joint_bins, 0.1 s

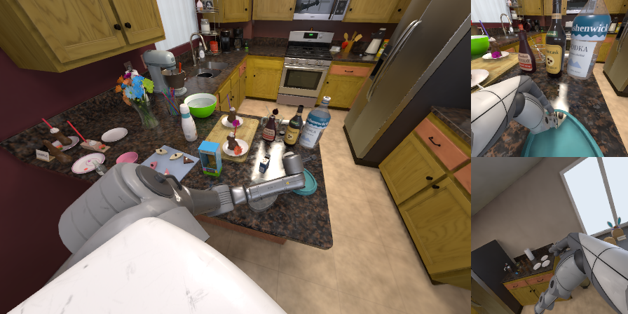R joints 15 100 48 132 -112 100 -52, 442 -396 667, 89 20 -42, 27 -95 13, 104, tips 9 -10 133, 25 112 135, 7 113 135, -11 113 131. L joints 27 15 -29 80 -14 -68 107, 756 205 53, 46 -30 -84, -54 -84 0, 1, tips 16 -37 134, 17 -61 136, 7 -48 75, -11 -44 66. Torso joints 914. Base. Head 43 45. Camera 114 54 700, 51 48 -71, 69 -73 0

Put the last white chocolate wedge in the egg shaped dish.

128 128 128 128 128 128 128 255 128 128 128 128 128 128 128 128 128 128 128 128 128 128 128 127 128 129 128 0 128 128 128 128 128 128 128 128 128 128 128 128 128 128 128 128 128 128
